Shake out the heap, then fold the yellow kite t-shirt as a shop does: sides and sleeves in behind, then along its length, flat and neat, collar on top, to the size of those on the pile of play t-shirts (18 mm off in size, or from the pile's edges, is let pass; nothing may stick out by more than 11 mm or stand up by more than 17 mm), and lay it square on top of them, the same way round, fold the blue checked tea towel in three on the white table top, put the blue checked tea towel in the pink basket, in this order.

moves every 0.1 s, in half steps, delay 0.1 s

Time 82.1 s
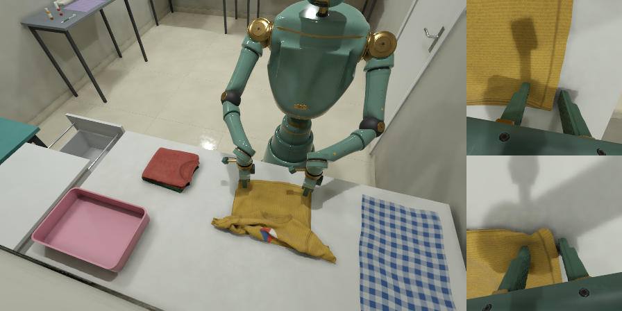C551 R505741402500600499502501600041e493675473 L576740389500600499541501591041e638678426

hold
hold
hold
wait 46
R500504503502502499490 L502504503502500499490
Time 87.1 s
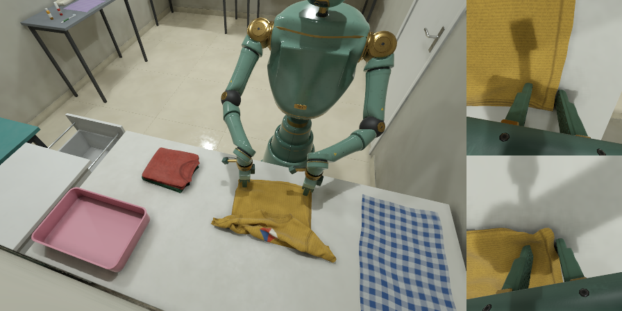C551 R505741402500600499502501600034e493675472 L576740389499600499541501591034e638678426

R500504503502502499490 L502504503502500499490
R500504503503500500490 L501504502502500499503
hold
hold
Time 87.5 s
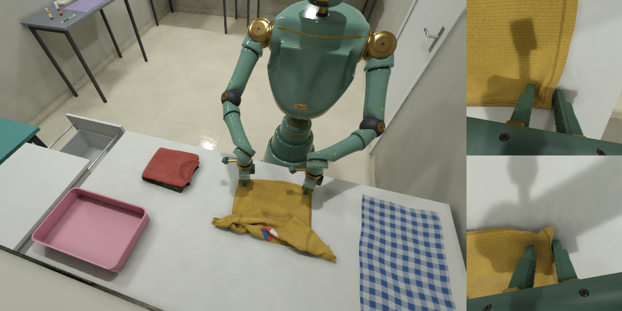C551 R505741402500600499502501600024e493675472 L576740389500600500541500591027e638678426

hold
R500504503500500500503
hold
hold
hold
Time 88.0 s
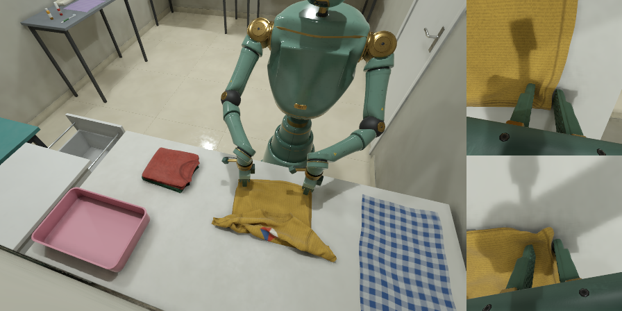C551 R505741402500600499502501600027e493675473 L576740389500600500541500591027e638678426

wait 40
R498504501503500500490 L501504502500500500490
R498504501503500500490 L501504502500500500490
R500504503 L501504502502498499503
R500504503502500499503
L500504500500500500500
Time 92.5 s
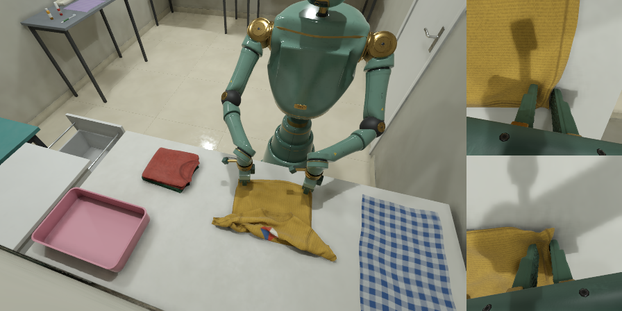C551 R505741402500600499502501600018e493675472 L576740389500600500541500591020e638678426

hold
hold
R498504501500500500490 L500504500502500499491
R500504503500500500490
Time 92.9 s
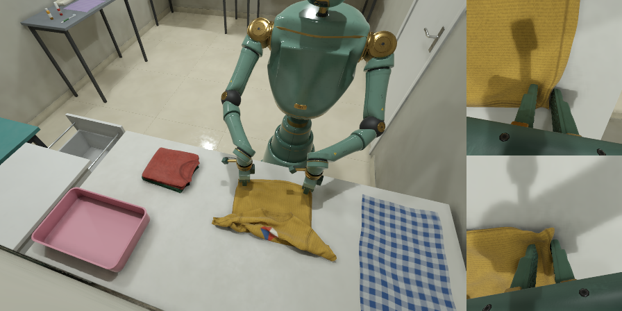C551 R505741402500600500502500600021e493675472 L576740389500600499541501591015e638678426

R500504503501502502490
R500504503503502500503
R501504502502500499500
hold
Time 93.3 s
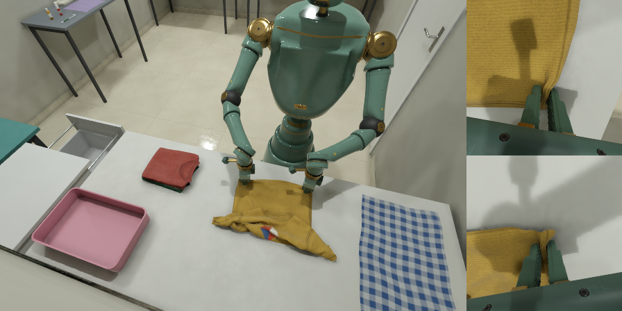C551 R505741402500600500503500600014e493675472 L576740389500600499541501591011e638678426

R500504500500500500493 L501504502500500500496
R500504500500500500493
R500504503503500500503
L501504502502498499503
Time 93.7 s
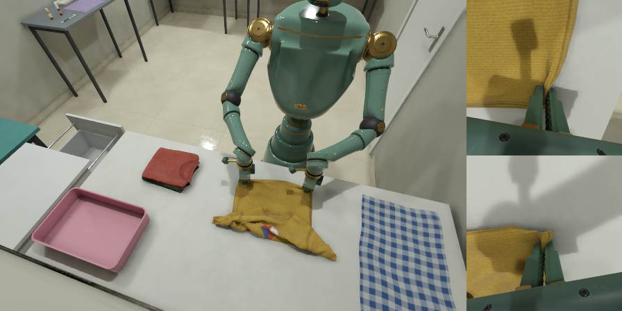C551 R505741402500600499502501600005e493675472 L576740389500600499542501591006e638679426

hold
R498504501500500500500
R500504500500500500495 L501504502502500499495
hold
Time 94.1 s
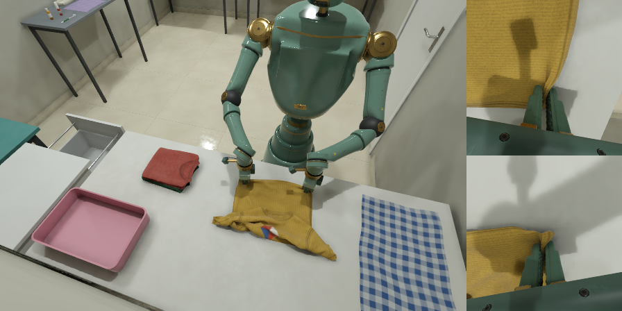C551 R505741402500600500502500600006e493675472 L576740389500600499541501591005e638678426

hold
L501504502500500500500
hold
hold
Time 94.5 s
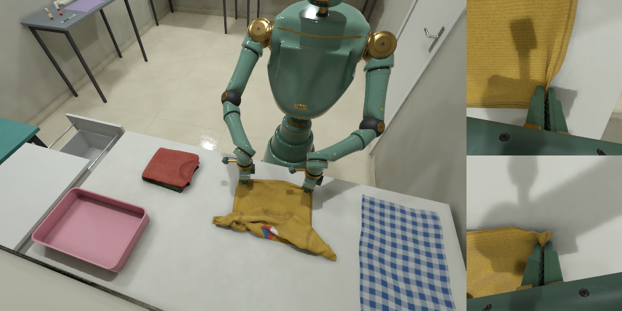C551 R505741402500600500502500600003e493675472 L576740389500600499541501591003e638679426

hold
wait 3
R500486500496506501500 L502488496497498502500
R500470500491512502500 L502472489492496503500
R502456499488514501500 L501460484488496504500
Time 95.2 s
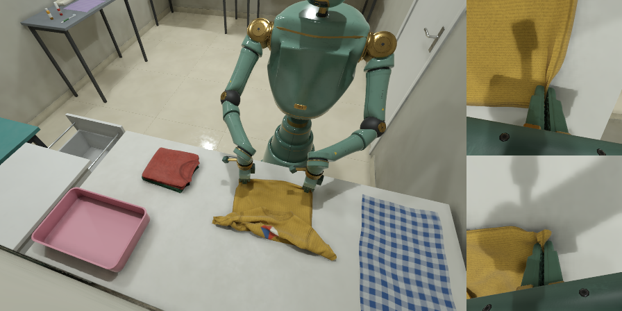C551 R505736401499600495508505600003e491675474 L576736387498600495539505592003e640678426

R503452498488514501500 L501454484488496504500
R503448498490514503500 L501452482488494504500
R502446496488514504500 L500450480488494504500
R501442494485510504500 L498444477486496505500
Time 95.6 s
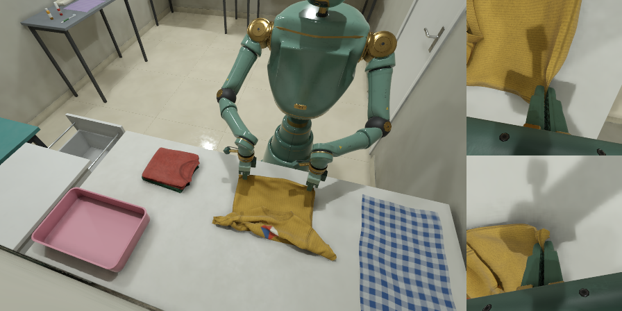C551 R506727401496599487517513598003e487674477 L576727384496599487536514592003e643676424

R500436490481508504500 L497438472482498506500
R501430484481506504500 L497432470480498507500
R499426478480504503500 L495428466479498508500
R498422474478504504500 L496422461479498508500
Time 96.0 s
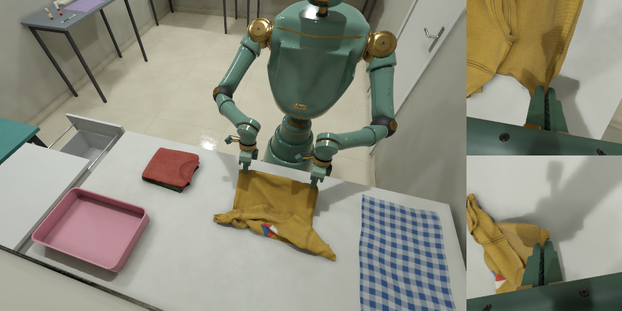C551 R505712397492596473520528594003e483671478 L575712377491596473533529590003e646672421

R499422471479506505500 L494420462480498507500
R495416466479506505500e500482483 L493416460480498507500
R495414464481504504500 L493414458480498507500
R495414464480504503500 L493412458480498507500
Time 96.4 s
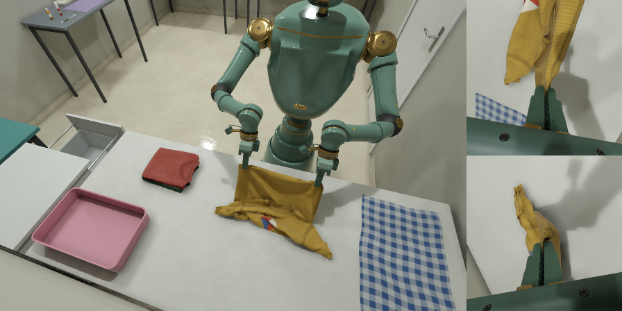C551 R505694390487591459522542588003e482667474 L574694368486590459530543585003e646666417

R494410462478506504500 L492410456479498508500
R493412463479506505500 L491412457479498508500
R493414463479504505500 L489412458480498507500
R491414464478504504500 L490412460480498507500
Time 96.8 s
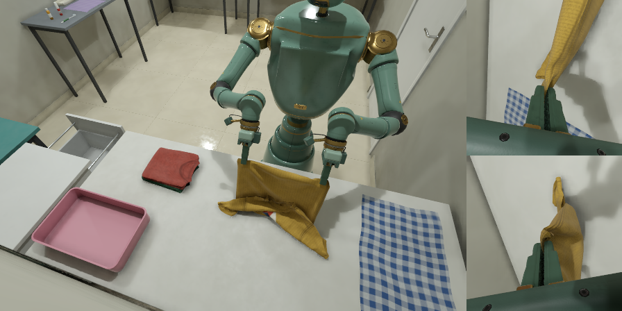C551 R503675382483583447524556579003e482660469 L572675359482583447526556578003e644659412

R491414464476506505500 L490412460478500507500
R489416466478504507500 L489416461478500507500
R491418467480500507500 L487418462480500507500
R489420468480500507500 L487418465480500507500
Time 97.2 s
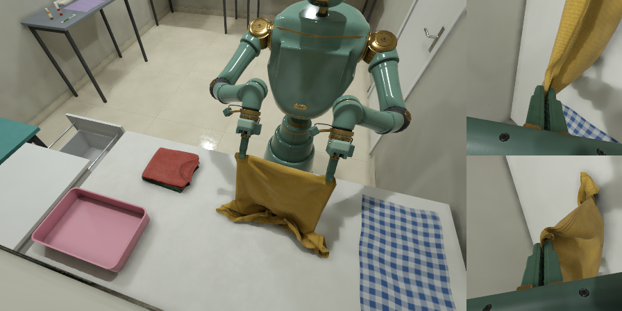C551 R501657374478573435523569569003e483653464 L570657350478573435523569569003e641651409

R488420467479500505500 L488420464480500507500
R489418466479500505500 L488420464480500507500
R489416466479500505500 L488418464480500507500
R489420466480500507500 L489420466479500505500
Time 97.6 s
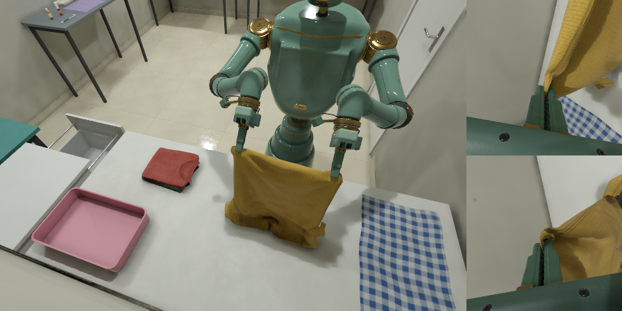C551 R498639366475562425520579559003e484645460 L567639342475562426519578559003e638643407

R489420466480500507500 L489420466478500507500
R488418464479500505500 L488418464479500508500
R488418464478500507500 L488418464480500507500
R488418464479500508500 L488418464479500505500
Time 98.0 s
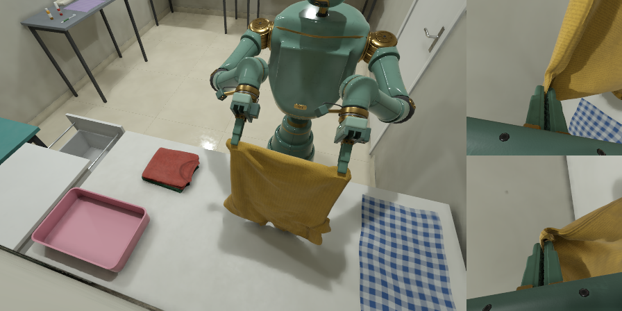C551 R496622358473549418516587547003e486637456 L564622334473549417515587547003e634635405

R488420464480500507500 L488420467479500505500
R489420461479500505500 L489418466479500508500
R490426463479500505500 L491424467480500507500
R493452480486500505500 L494454482488500504500
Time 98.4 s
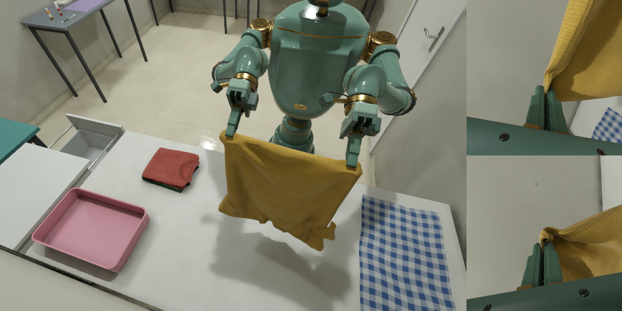C551 R493605349471536412512593534003e489628453 L562605326471536411511593534003e630626405

R496482495 L498484497
hold
R501500502
hold
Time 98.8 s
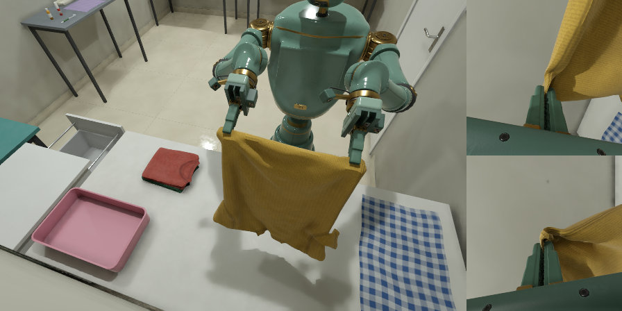C551 R492603349470534411511594532003e489627453 L561603326471534411511594532003e629625405

hold
hold
R501500502
hold
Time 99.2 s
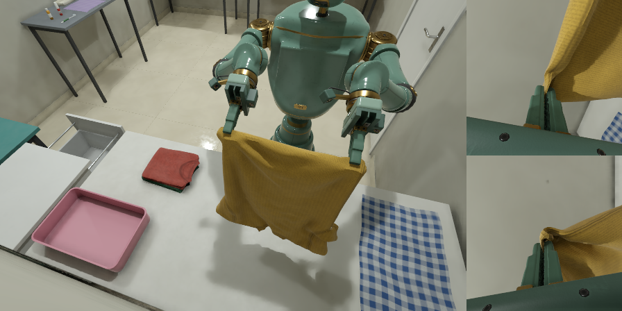C551 R492603349470534411511594532003e489627453 L561603326471534411511594533003e629625405

hold
hold
hold
hold
